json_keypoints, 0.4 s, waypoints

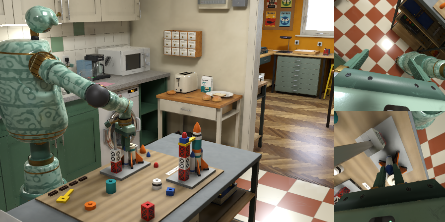R 363 -298 120, 0 0 -100, -24 97 0, 21. L 262 444 270, 43 -25 -87, -51 -86 0, 110. Base. Camera -153 -1830 759, 42 87 -27, 90 -43 0
{"right": {"points": [362.5, -297.5, 239.9, 367.8, -317.3, 119.9, 358.2, -277.7, 119.9]}, "left": {"points": [210.2, 474.0, 374.2, 229.4, 387.9, 270.1, 295.1, 500.1, 270.5]}, "base": [0.0, 0.0, 0.000]}

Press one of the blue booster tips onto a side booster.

{"right": {"points": [362.3, -299.2, 239.1, 364.2, -308.6, 119.1, 359.4, -288.9, 119.2]}, "left": {"points": [212.5, 472.8, 374.7, 231.5, 386.7, 270.5, 297.1, 498.9, 270.9]}, "base": [0.0, -0.1, 0.001]}
